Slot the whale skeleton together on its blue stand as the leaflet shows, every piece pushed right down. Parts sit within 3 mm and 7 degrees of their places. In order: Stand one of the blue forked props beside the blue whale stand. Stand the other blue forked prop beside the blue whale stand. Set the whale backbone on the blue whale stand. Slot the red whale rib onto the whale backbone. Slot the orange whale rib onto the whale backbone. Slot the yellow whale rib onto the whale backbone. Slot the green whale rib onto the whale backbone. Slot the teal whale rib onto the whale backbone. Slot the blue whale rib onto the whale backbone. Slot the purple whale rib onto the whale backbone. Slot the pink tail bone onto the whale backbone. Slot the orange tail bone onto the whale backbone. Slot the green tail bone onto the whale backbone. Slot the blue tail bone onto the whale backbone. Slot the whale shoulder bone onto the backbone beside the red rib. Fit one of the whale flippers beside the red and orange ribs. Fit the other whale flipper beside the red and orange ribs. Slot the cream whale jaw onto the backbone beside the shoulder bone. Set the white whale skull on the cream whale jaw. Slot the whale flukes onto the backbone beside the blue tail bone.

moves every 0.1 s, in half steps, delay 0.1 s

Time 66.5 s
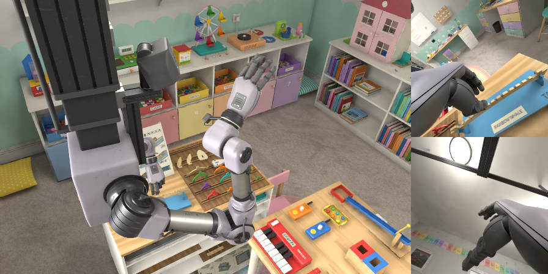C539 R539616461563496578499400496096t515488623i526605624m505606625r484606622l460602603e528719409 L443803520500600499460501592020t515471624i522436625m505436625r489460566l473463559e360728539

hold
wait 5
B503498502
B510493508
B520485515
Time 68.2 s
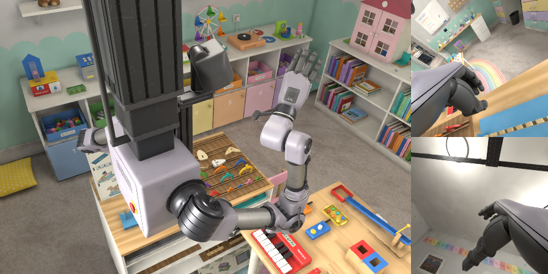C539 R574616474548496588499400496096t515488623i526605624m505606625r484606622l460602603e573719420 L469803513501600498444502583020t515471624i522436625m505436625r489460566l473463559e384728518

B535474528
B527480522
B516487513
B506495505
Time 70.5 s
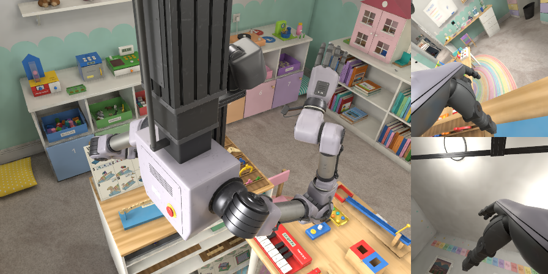C539 R591616483539496592500400496096t515488623i526605624m505606625r484606622l460602603e596719429 L483803512500600499436501577071t515512623i526396624m505456574r489460566l473463559e397728508

L516506510500482500500t500488501i499512501
L521506514503474501500t500489500i499511500
L525508517503470501500t500489500i499511500
L526510517503466501500t500489500i499510500
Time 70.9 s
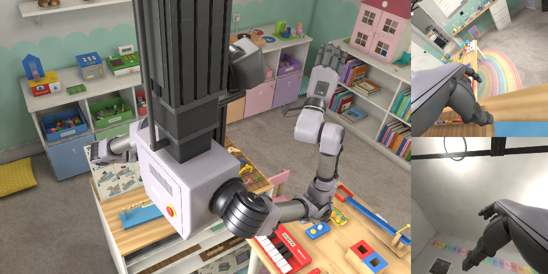C539 R591616483539496592500400496096t515488623i526605624m505606625r484606622l460602603e596719429 L486804514500600499424500565049t515498624i524410625m505456574r489460566l473463559e398731504

L530510520502464499500t500489500i499510500
L529510518502464499500t500489500i499511500
L527510519503464501500t500490500i499511500
L527510519502464499500t500492500i499511500
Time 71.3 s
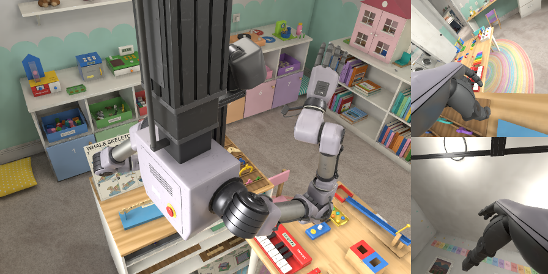C539 R591616483539496592500400496096t515488623i526605624m505606625r484606622l460602603e596719429 L493807518499600500409499542030t515484624i523423625m505456574r489460566l473463559e402738496

L526508521502466499500t500493500i499504500
L524508522502466499500t500493500i499505500
L526508521502464499500t501500500
L526510521502464499500t500495499i499510498m500500498r500500498l500500499
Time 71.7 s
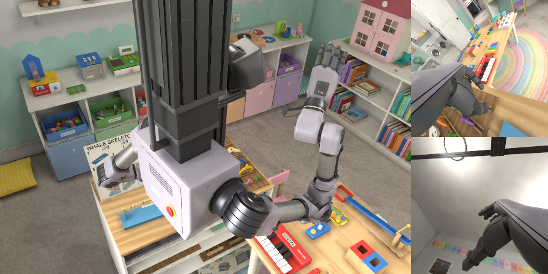C539 R591616483539496592500400496096t515488623i526605624m505606625r484606622l460602603e596719429 L498809523500600500401500516017t515476624i522432626m505456574r489460566l473463559e407745488

L524510524502464499500t500499500i500501500m500501500r500501500l500500501
L522508522501464497500t500498500i500501500r500500501l500500501
L524508522501464497500t501493499i500506499m500500499r500500499l500499499
L524508522502464499500t500499500i500499500m500499500r500499500l500499500
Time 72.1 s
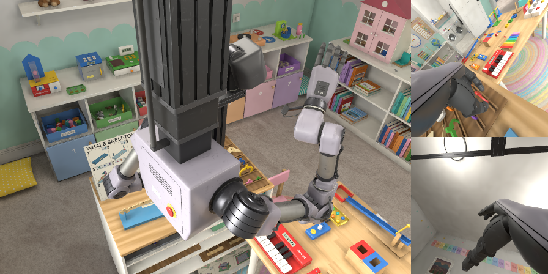C539 R591616483539496592500400496096t515488623i526605624m505606625r484606622l460602603e596719429 L504811528501600501401501489013t515474624i522436625m505457574r489460566l473463560e415751479

L522508522502464499500i500497501
L522508522501464497500m500500501r500500501l500500501
L522510522501466497500
L523508524501466497500
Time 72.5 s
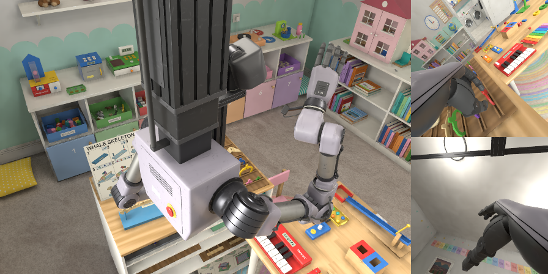C539 R591616483539496592500400496096t515488623i526605624m505606625r484606622l460602603e596719429 L509812533502600501408502462012t515473624i522434626m505456574r489460566l473462560e424757471

L523508524501464497500
L522508522501464497500
L519508519501468497500
L516510516500474500500
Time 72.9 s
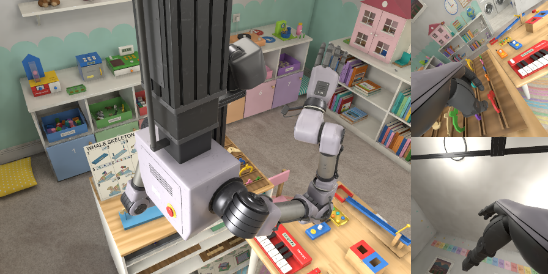C539 R591616483539496592500400496096t515488623i526605624m505606625r484606622l460602603e596719429 L514814538504600502421504439013t515473624i522434626m505456574r489460566l473462560e434760467

L510516511500484500500
L506522504502492499500
L501516502
hold
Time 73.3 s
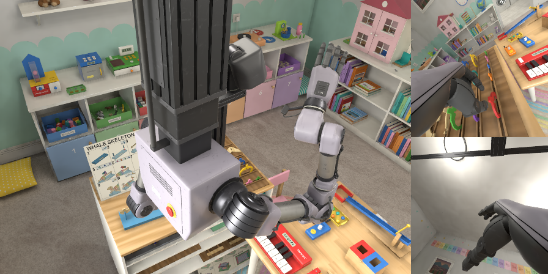C539 R591616483539496592500400496096t515488623i526605624m505606625r484606622l460602603e596719429 L516818540504600502428504431013t515473624i522434626m505456574r489460566l473462560e440762465

L500500500500500500500
L500500500
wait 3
L498500501
hold
hold
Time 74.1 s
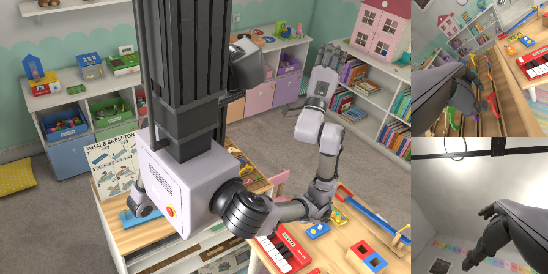C539 R591616483539496592500400496096t515488623i526605624m505606625r484606622l460602603e596719429 L515818540504600502428504430013t515473624i522434626m505456574r489460566l473462560e440762465

hold
L501508496
L500516494
L500522494
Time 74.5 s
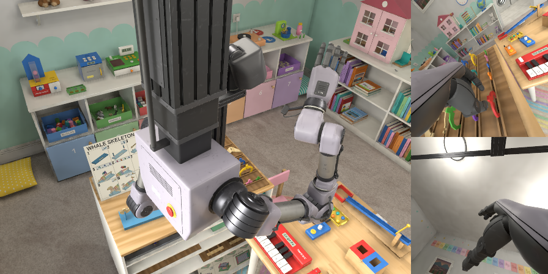C539 R591616483539496592500400496096t515488623i526605624m505606625r484606622l460602603e596719429 L515819540504600502428504431013t515473624i522434626m505456574r489460566l473462560e440762464

L499524498
L501522502
L501518502
L500512500
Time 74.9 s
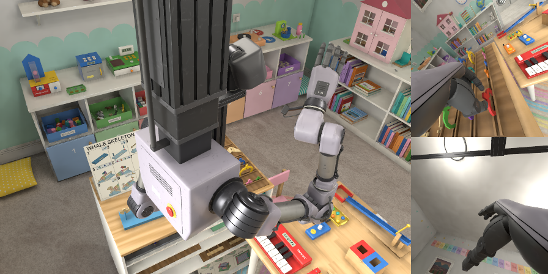C539 R591616483539496592500400496096t515488623i526605624m505606625r484606622l460602603e596719429 L516824539504600502428504431013t515473624i522434626m505456574r489460566l473462560e441762464

hold
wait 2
Lt500497501i500505500
Lt500496501i500506500
Lt500495500i500506500
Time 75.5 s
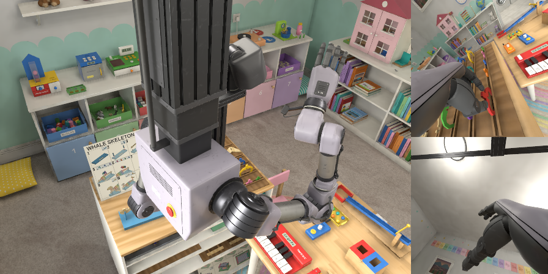C539 R591616483539496592500400496096t515488623i526605624m505606625r484606622l460602603e596719429 L515825539504600502428504430012t515473624i522435626m505456574r489460566l473462560e441762464

Lt500494500i500507500
Lt500494500i500506500
Lt500495500
Lt500496498i499506497
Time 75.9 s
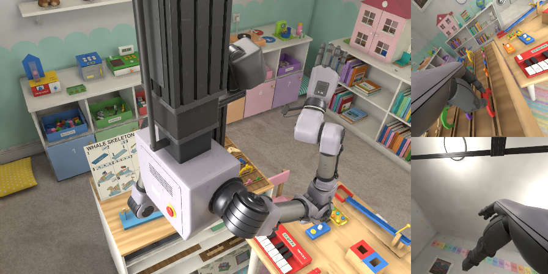C539 R591616483539496592500400496096t515488623i526605624m505606625r484606622l460602603e596719429 L516825539504600502428504430003t515467625i521442627m505456574r489460566l473462560e441762464

Lt501492497i499510496m500500497r500500498l500500498
Lt502488495i499513494r500500497
Li499511496m500500497l500500497
L500492500t502487496i499512495m500500497r500500497
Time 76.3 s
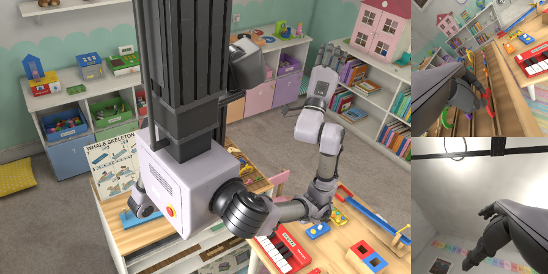C539 R591616483539496592500400496096t515488623i526605624m505606625r484606622l460602603e596719429 L515825539504600502428504430002t514467624i521443626m505456572r489460564l473462558e441762464

L500480500i499512496m500500497r500500497l500500498
L498466501m500500497l500500498
L496448501500496500500m500500497r500500497l500500498
L485446501498488501500
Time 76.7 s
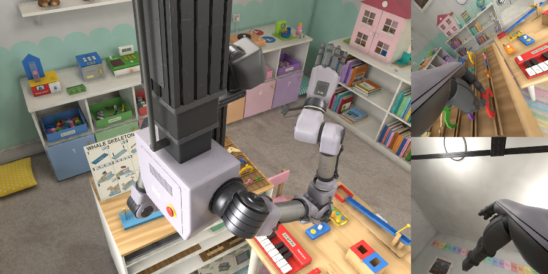C539 R591616483539496592500400496096t515488623i526605624m505606625r484606622l460602603e596719429 L515821539504600502428504430001t514466624i521443626m505456568r489460561l473462556e441762464

L470458499498476501500t504488497i499513495m500500497r500499497l500499498
L458468501499466503500
L456472500499464503500m500500497r500499498l500499498
L456474500498464501500
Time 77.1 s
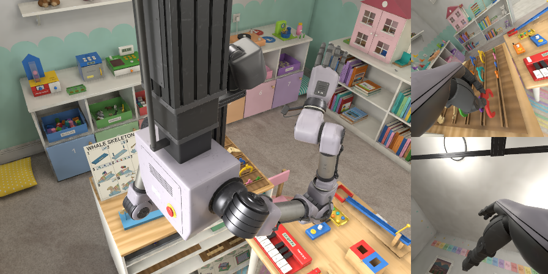C539 R591616483539496592500400496096t515488623i526605624m505606625r484606622l460602603e596719429 L509811539503600502441503419001t514466624i521443626m505456565r488459557l473461553e437760461

L456474500500464500500
L453474498501464502500m500499499r500499499l500499498
L455476498501464502500
L455478498501462502500
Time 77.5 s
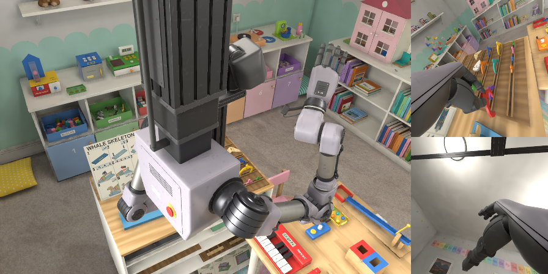C539 R591616483539496592500400496096t515488623i526605624m505606625r484606622l460602603e596719429 L499805539502600502465503406001t514466624i521443626m505456563r488458556l472461552e433758457

L455478498501462502500
L454480496500464500500
L454482494500464500500
L455484491501464502500
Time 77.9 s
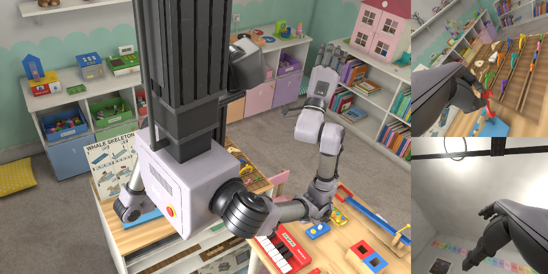C539 R591616483539496592500400496096t515488623i526605624m505606625r484606622l460602603e596719429 L489801539502600503492503400002t514466624i521443626m505455563r488458556l472460550e430756454

L457488491501464502500
L456492489501466502500
L456494487501466502500
L455498483501464502500
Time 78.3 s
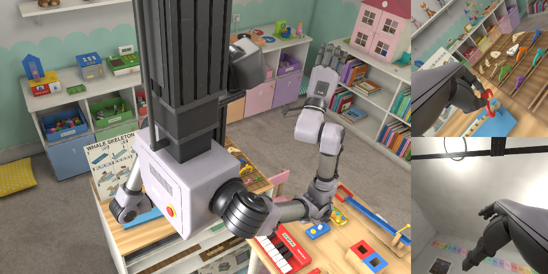C539 R591616483539496592500400496096t515488623i526605624m505606625r484606622l460602603e596719429 L479798537500600503519503402002t514466624i521443626m505455563r488458556l472460550e427754452

L455504479501462502500
L455506479501462502500
L457510478500464500500
L460512479500468500500
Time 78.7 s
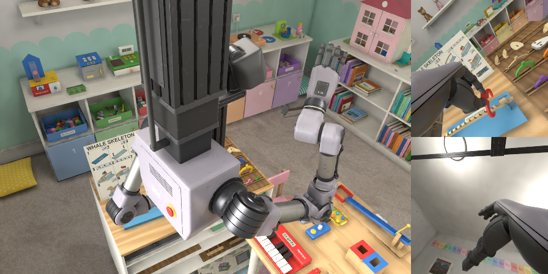C539 R591616482539496592500400496096t515488623i526605624m505606625r484606622l460602603e596719429 L469798532499600504546504411002t514466624i521443626m505455563r488458556l472460550e425752449

L462512481501470502500
L474516485501478502500
L485524492500486500500
L495520497
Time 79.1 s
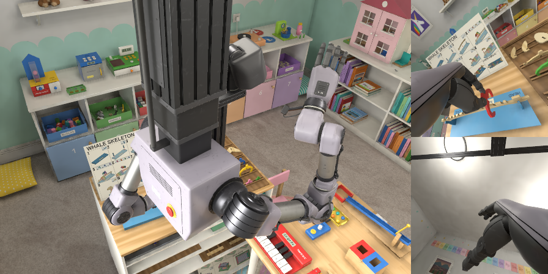C539 R591616483539496592500400496096t515488623i526605624m505606625r484606622l460602603e596719429 L462801528498600504564504423002t514466624i521443626m505455563r488458556l472460550e423750447

L498508501
L500502500
hold
hold
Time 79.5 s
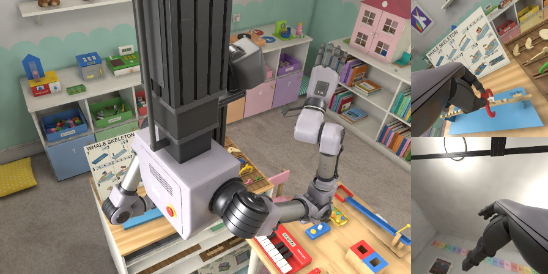C539 R591616483539496592500400496096t515488623i526605624m505606625r484606622l460602603e596719429 L461804528498600504566504425002t514466624i521443626m505455563r488458556l472460550e422750448

L502502499501498502500
L503504501503494501500
L503504501504494501500
L503506501504494501500
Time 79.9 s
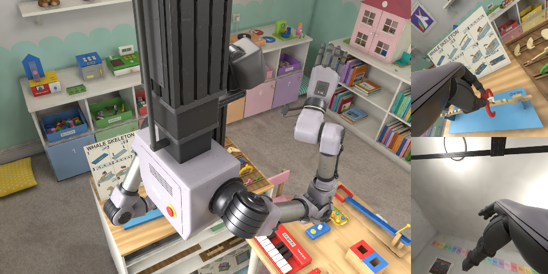C539 R591616483539496592500400496096t515488623i526605624m505606625r484606622l460602603e596719429 L461804528497600505568505427002t514466624i521443626m505455563r488458556l472460550e424751448

L502516499
L500524500
L498528501
L501530502
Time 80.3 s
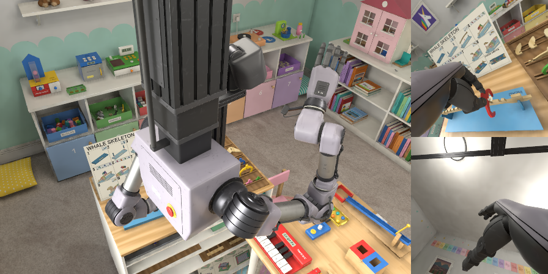C539 R591616483539496592500400496096t515488623i526605624m505606625r484606622l460602603e596719429 L461808528497600506569507428002t514466624i521443626m505455563r488458556l472460550e425751447

L500528500
L500524500
L500520500
L500518500t505488497
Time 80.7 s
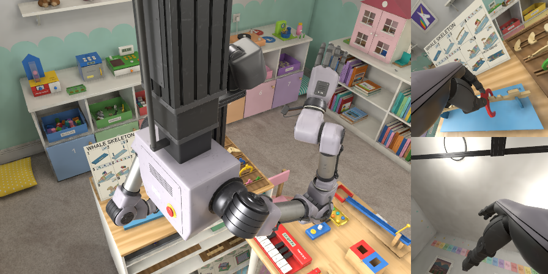C539 R591616483539496592500400496096t515488623i526605624m505606625r484606622l460602603e596719429 L461814528497600506569507428002t514466624i521443626m505455563r488458556l472460550e426752448

L500510500
hold
hold
Lt502491497i499510496
Lt501497499i500503499
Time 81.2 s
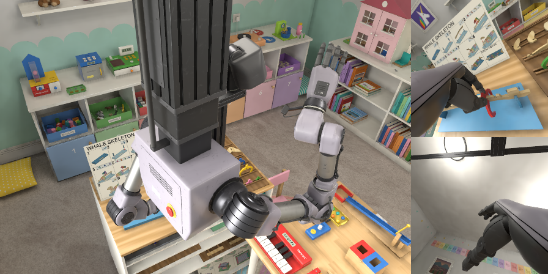C539 R591616483539496592500400496096t515488623i526605624m505606625r484606622l460602603e596719429 L461816529497600507569507428002t515467625i521443626m505455563r488458556l472460550e426752448

Lt500501500i500499500
hold
Lt500501500i500499500
hold
Lt500503500i500497500
Lt501506500i501492500m500501503r500501503l500501503
